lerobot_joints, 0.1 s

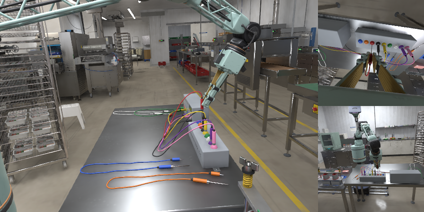R joints 66 72 46 12 90 21, 460 -808 200, 0 50 -86, -100 0 0, 12. Torso joints 341. Base. Camera -520 -578 473, 96 -1 -27, -3 -100 -6
{"j1.pos": 66.3, "j2.pos": 71.7, "j3.pos": 46.0, "j4.pos": 11.6, "j5.pos": 90.4, "j6.pos": 20.8, "grip.pos": 7, "t1.pos": 341.3, "forward.pos": 0.0, "left.pos": 0.0, "turn_left.pos": 0.0}

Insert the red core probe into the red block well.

{"j1.pos": 66.2, "j2.pos": 71.5, "j3.pos": 46.4, "j4.pos": 11.6, "j5.pos": 90.0, "j6.pos": 20.8, "grip.pos": 0, "t1.pos": 341.3, "forward.pos": 0.0, "left.pos": 0.1, "turn_left.pos": 0.0}
